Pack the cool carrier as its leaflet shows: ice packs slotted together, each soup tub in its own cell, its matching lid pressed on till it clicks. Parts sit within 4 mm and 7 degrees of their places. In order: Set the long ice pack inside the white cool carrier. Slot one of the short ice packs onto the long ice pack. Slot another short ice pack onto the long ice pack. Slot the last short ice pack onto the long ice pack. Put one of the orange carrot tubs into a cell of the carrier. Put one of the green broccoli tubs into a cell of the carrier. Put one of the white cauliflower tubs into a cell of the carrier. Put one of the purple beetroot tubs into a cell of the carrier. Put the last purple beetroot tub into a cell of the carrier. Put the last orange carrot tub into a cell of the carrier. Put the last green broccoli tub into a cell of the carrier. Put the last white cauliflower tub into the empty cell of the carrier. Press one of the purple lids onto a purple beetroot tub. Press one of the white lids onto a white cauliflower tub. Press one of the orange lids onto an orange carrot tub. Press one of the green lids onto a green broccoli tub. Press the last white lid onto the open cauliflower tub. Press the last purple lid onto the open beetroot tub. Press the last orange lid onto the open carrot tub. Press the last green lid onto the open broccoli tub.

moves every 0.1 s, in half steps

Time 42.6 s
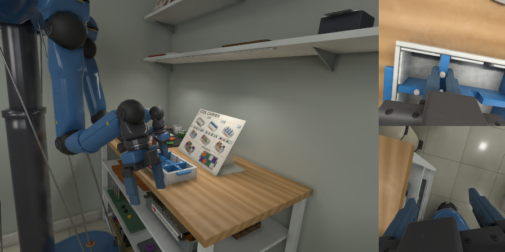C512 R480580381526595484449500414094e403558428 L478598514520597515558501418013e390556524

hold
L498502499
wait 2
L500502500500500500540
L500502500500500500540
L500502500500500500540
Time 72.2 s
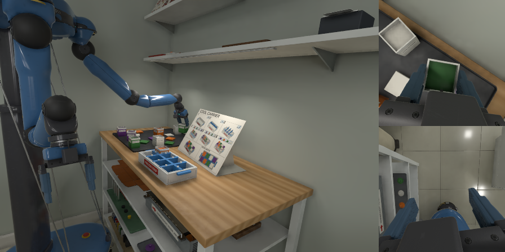C512 R430580376521595478429500430094e367558440 L499580646526588540584500446055e415530581

L486420450501508498500
L479440423500508500500
L477462405501506503500
L473482396501506503500
L473494393500508500500
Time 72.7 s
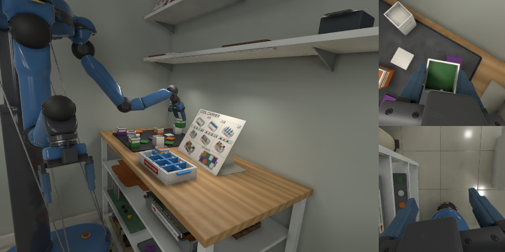C512 R430580376521595478429500430094e367558440 L493568623529587539580500440055e407541570

L473500393500508500500
L477502393500508500500
L481502391500510500500
L485502389500510500500
L488502389500508500500
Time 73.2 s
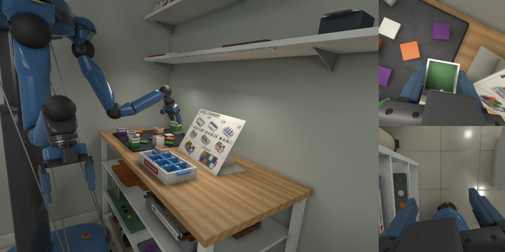C512 R430580376521595478429500430094e367558440 L487568593533587537574500433055e397549557

L489500390499508502500
L492500389499510502500
L493502387500510500500
L495502389498508499500
L497500390498508499500
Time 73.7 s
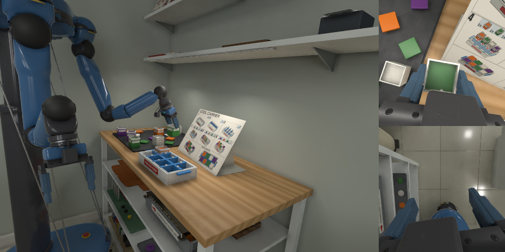C512 R430580376521595478429500430094e367558440 L485569565535587534569500428055e392552547

L498500391500510500500
L499500389500510500500
L501500390500508500500
L501500390499508502500
L499502389499508502500
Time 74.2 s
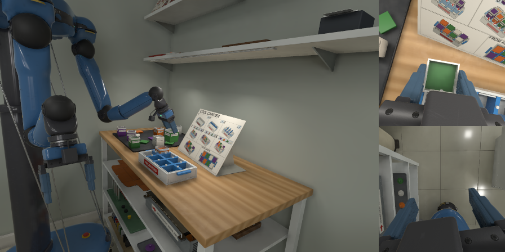C512 R430580376521595478429500430094e367558440 L485569535537587531563501423055e393551537

L498504391498508499500
L500512399498508499500
L501520412500506500500
L498526434500506500500
L498530463
